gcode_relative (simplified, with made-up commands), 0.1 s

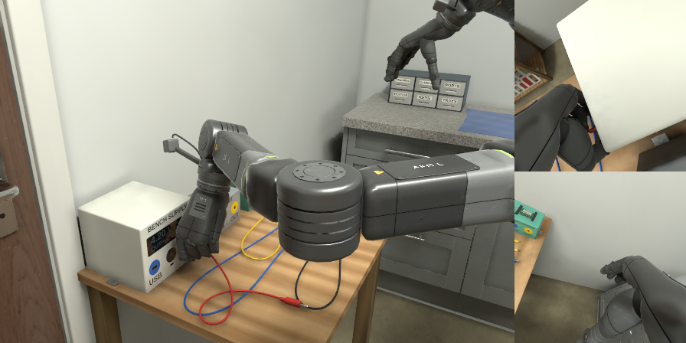R 432 -57 304, 0 0 -100, 100 0 0, 96, tips 15 -12 123, 21 106 124, 4 106 125, -13 107 122, -28 104 102. L 513 476 32, 23 -27 -93, 36 -87 34, 0, tips 17 -36 105, 19 -55 108, 6 -45 62, -10 -43 56, -22 -42 51. Base. Camera -91 867 501, 69 -61 -39, -66 -75 1

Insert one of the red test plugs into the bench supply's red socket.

G4 P0
